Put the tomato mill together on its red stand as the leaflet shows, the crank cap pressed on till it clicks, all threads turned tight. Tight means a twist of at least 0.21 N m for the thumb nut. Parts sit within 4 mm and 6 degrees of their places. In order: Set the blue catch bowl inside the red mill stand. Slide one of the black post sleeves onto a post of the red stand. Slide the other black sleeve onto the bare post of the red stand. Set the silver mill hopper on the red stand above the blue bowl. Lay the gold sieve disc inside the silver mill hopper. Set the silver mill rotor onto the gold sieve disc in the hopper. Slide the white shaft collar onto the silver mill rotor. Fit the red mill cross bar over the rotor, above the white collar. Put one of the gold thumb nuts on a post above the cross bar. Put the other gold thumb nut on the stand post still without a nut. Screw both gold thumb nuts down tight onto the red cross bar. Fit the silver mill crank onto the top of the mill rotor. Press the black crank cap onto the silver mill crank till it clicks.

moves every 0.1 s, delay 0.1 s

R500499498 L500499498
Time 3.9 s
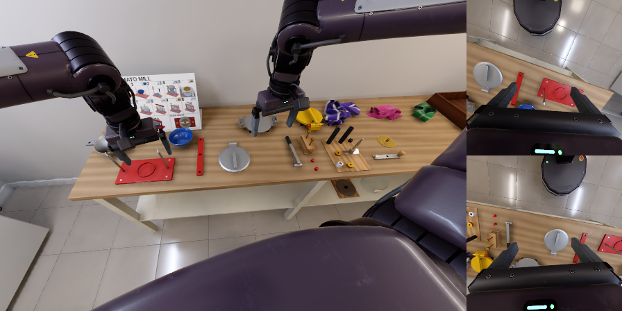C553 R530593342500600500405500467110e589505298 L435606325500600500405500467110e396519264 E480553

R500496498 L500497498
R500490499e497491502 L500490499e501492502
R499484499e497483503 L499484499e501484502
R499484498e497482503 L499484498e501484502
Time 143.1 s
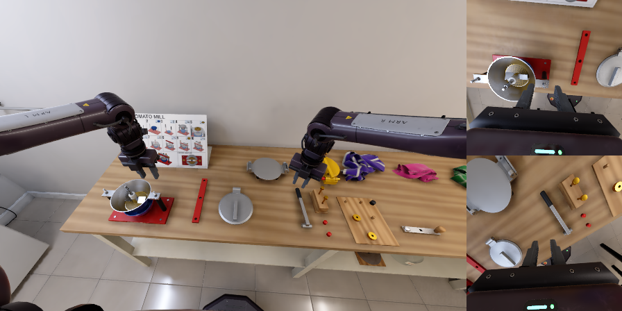C545 R565637344500600500582500443024e599537285 L425631350500600500600500493042e391541289 E504545

L537534506
L534538506
L530541505
L528542504
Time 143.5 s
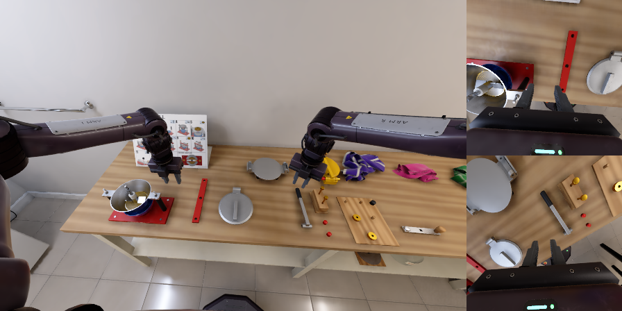C545 R565637344500600500582500443024e600537285 L441647353500600500600500493042e402548299 E504545

L528542504
L528542504
L525539503
L522534503
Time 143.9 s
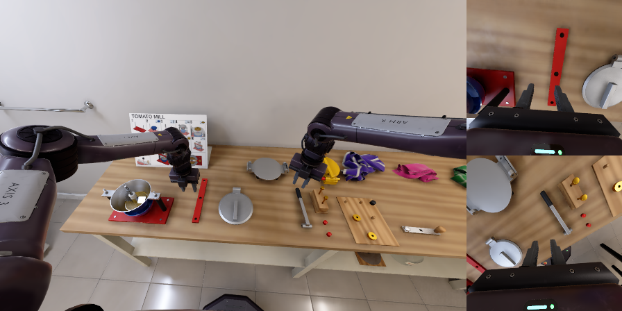C545 R565637344500600500582500443024e600537285 L453667355500600500600500493042e414559306 E504545

L516525502
L510516501
L505507500
hold
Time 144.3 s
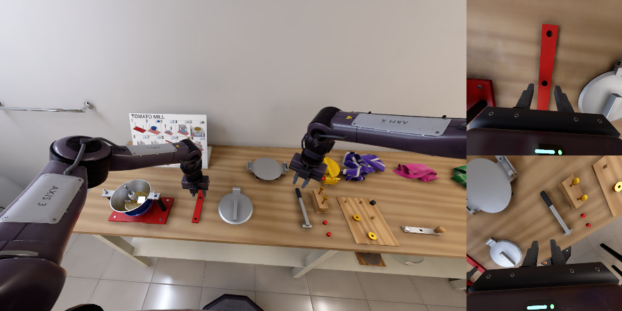C545 R564637344500600500582500443024e599537285 L459677356500600500600500493042e421565307 E504545

hold
hold
hold
L499499499
L498499499
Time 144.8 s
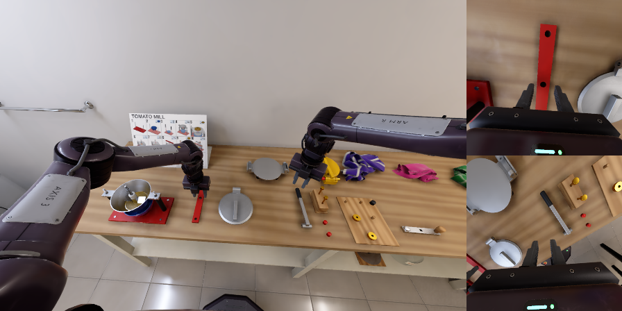C545 R565637344500600500582500443024e599537285 L460677357500600500600500493042e421565308 E504545

hold
L499499499
hold
hold
L499507498
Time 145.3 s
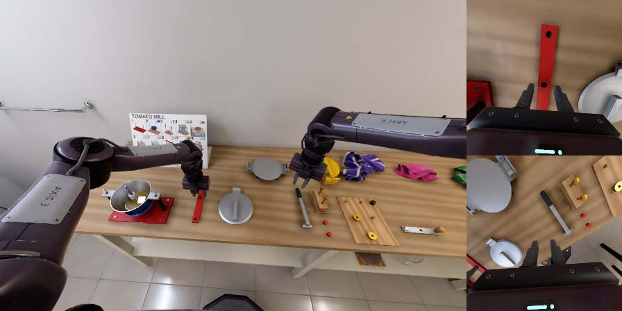C545 R565637344500600500582500443024e599537285 L459677357500600500600500493042e421565308 E504545

L499515498
L499516498
L499512499
L500506499
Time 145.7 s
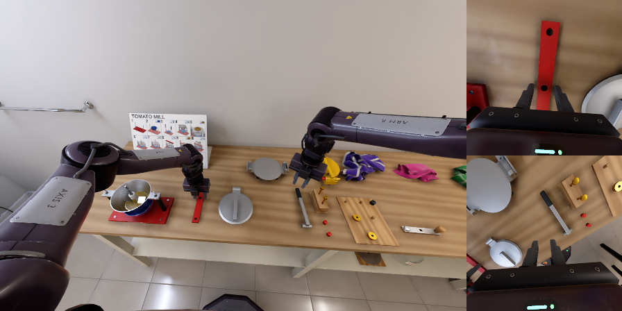C545 R565637344500600500582500443024e599537285 L459683357500600500600500493042e423569307 E504545

hold
hold
L500499498500500500460
L500499499500500500460
L499499499500500500460
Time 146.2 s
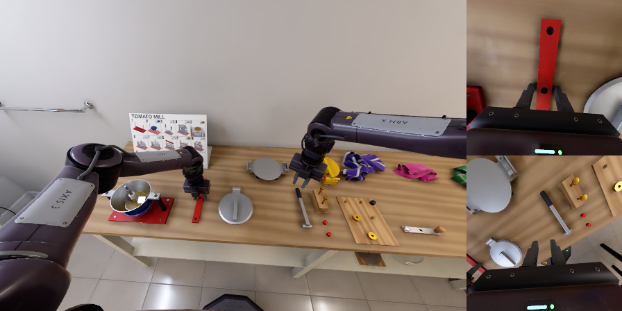C545 R565637344500600500582500443024e599537285 L459684357500600500600500493042e423569308 E504545

L499499498500500500464
hold
hold
L499498498500499500500
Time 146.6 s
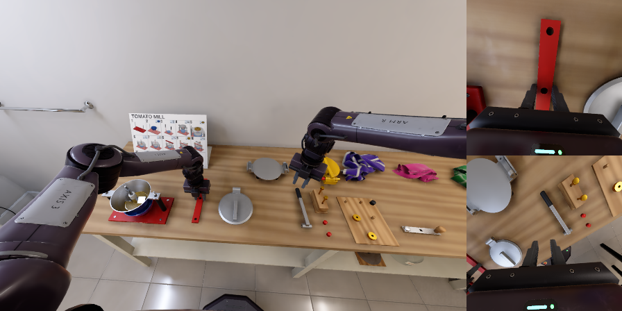C545 R564637344500600500582500443024e599537285 L459684357500600500600500493030e423569307 E504545

L497489498500498500500
L494478498500496500500
L487467497500491500500
L480459495500487500500
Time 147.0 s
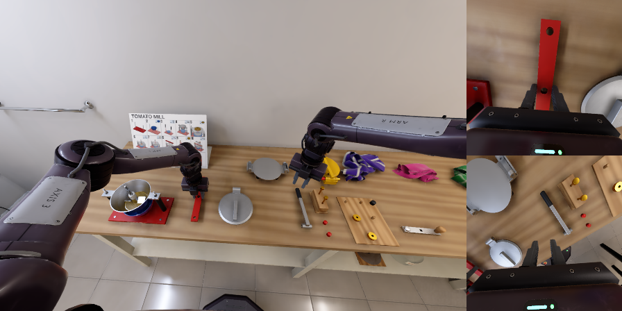C545 R564637344500600500582500443024e599537285 L456676356500600500600500501030e417565306 E504545

L477453494500485500500
L476453493500484500500
L476453494499484500500e479476489
L477453494499484500500
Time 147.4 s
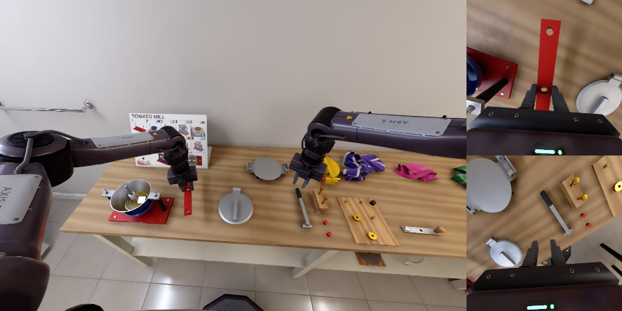C545 R565637344500600500582500443024e600537285 L446655354500600500597500524030e404554301 E504545

L476453494500483500500
L475454493500483500500e484475486
L472457493500481500500e489469487
L469463492500479501500e488479486
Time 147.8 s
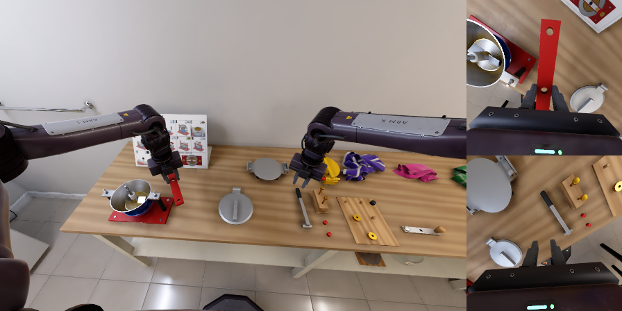C545 R565637344500600500582500443024e600537285 L434636352500600500587500550030e395543293 E504545

L467477492500478500500e486491485
L465490492500478500500e487496486
L464498492500478500500e489499488
L466502492500479500500e489502488
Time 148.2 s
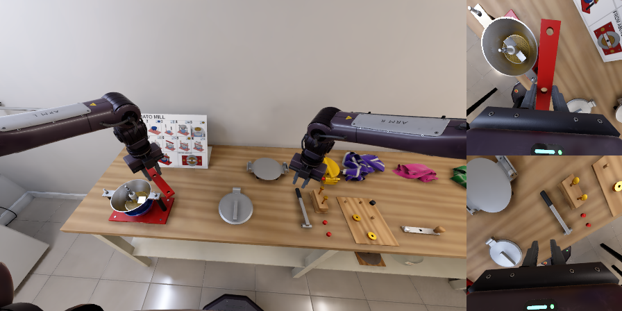C545 R565637344500600500582500443024e600537285 L419630349500600500565500576030e387540285 E504545

L469503492500479500500e491504490
L472502493500478501500
L472503492500478501500
L472504492500479500500
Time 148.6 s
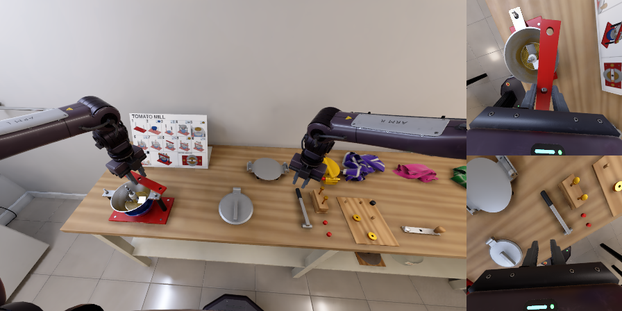C545 R565637344500600500582500443024e600537285 L406632346500600500536500593030e382543279 E504545

L472503493500480500500
L475502493500482501500
L482502494500487501500
L489501496500492500500
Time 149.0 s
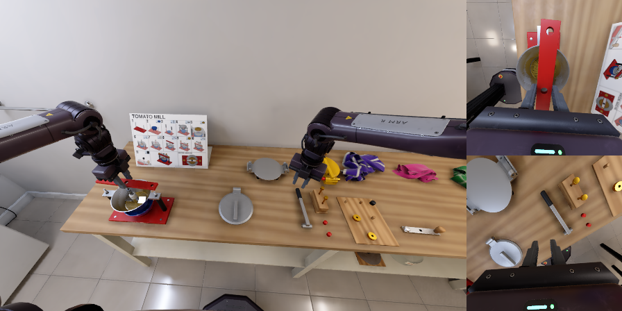C545 R565637344500600500582500443024e600537285 L395634344499600500511501599030e379545275 E504545

L495499498500496500500
hold
hold
hold
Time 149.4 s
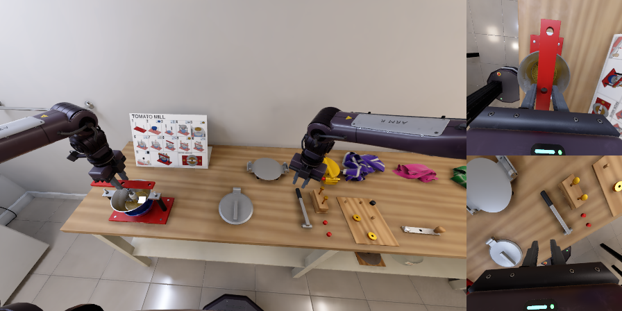C545 R565637344500600500582500443024e600537285 L393634344499600499507501600030e379545274 E504545

hold
L502498498
L503498498
hold
hold
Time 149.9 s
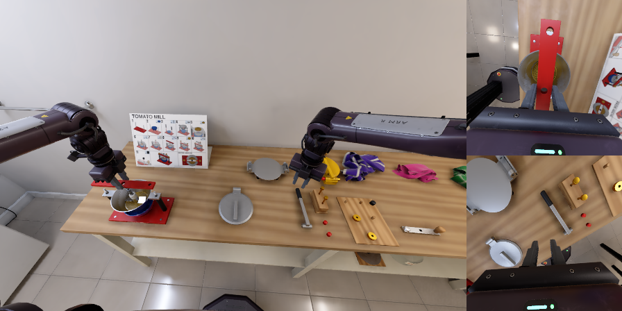C545 R565637344500600500582500443024e600537285 L394634344499600499507501600030e379545274 E504545

hold
L501500498
L501502498
L501503498
L501503499
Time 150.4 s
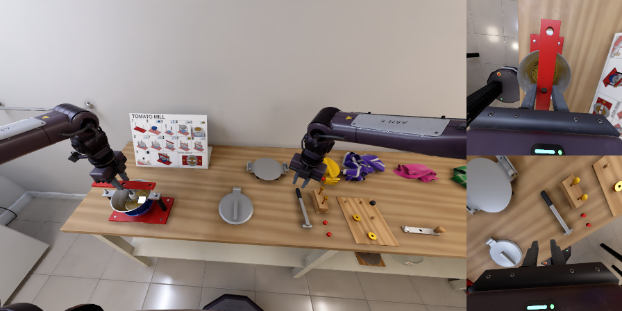C545 R565637344500600500582500443024e600537285 L394635344499600499507501600030e379546274 E504545

L501504499
L501504498
L501504498
L501504498
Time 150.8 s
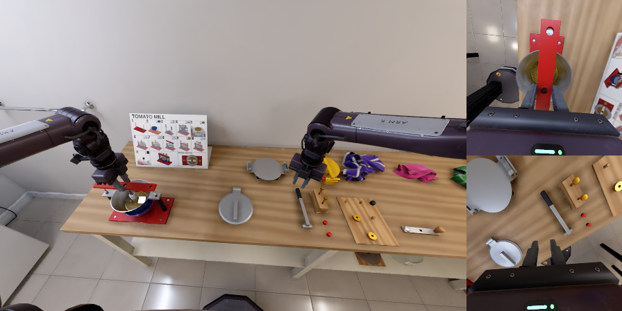C545 R565637344500600500582500443024e600537285 L394638344499600499507501600030e379546275 E504545

L501504499
L501503499
L501503498
L501504498
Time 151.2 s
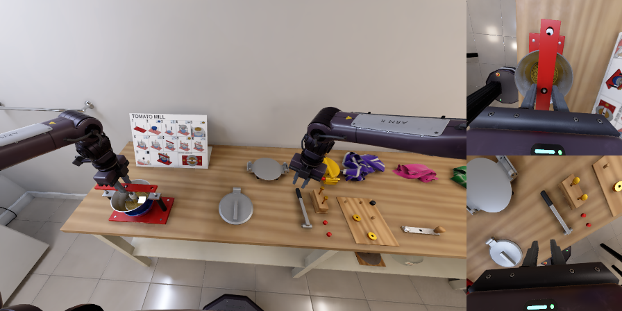C545 R565637344500600500582500443024e600537285 L393640344499600499507501600030e379547275 E504545

L501504498
L501504499
L501504499
L501504498
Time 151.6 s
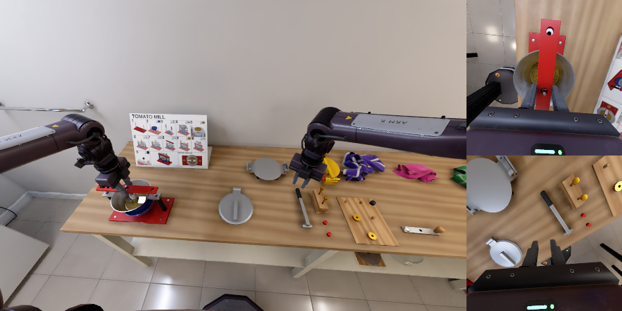C545 R565637344500600500582500443024e600537285 L393643344499600499507501600030e379548276 E504545

L501504498
L501504498
L501503499e504498506
L501503499
